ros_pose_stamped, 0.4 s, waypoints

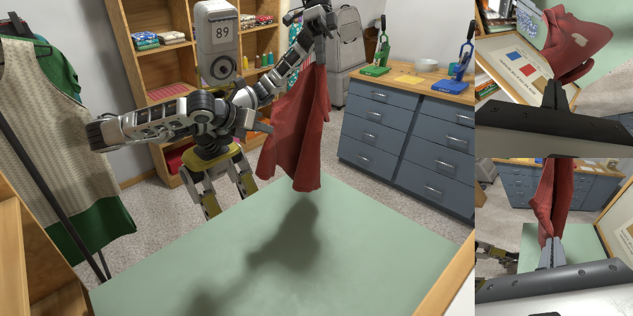R 426 -98 1170, 16 83 -54, 95 2 32, 2. L 443 84 1317, 46 -38 -80, -19 84 -51, 2. Base. Camera 895 -536 1523, -67 47 -57, 61 79 -7
right_pose: {position: {x: 0.4264, y: -0.0982, z: 1.1695}, orientation: {x: -0.556, y: -0.677, z: -0.424, w: 0.229}}
right_gripper: {position: 0.0022}
left_pose: {position: {x: 0.4430, y: 0.0839, z: 1.3169}, orientation: {x: -0.154, y: 0.937, z: -0.236, w: 0.209}}
left_gripper: {position: 0.0020}
base: {forward: 0.0000, left: 0.0000, turn_left: 0.000}

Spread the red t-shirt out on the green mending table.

right_pose: {position: {x: 0.4491, y: -0.1094, z: 1.2008}, orientation: {x: -0.570, y: -0.692, z: -0.419, w: 0.143}}
right_gripper: {position: 0.0000}
left_pose: {position: {x: 0.4622, y: 0.0945, z: 1.3130}, orientation: {x: -0.286, y: 0.895, z: -0.240, w: 0.245}}
left_gripper: {position: 0.0000}
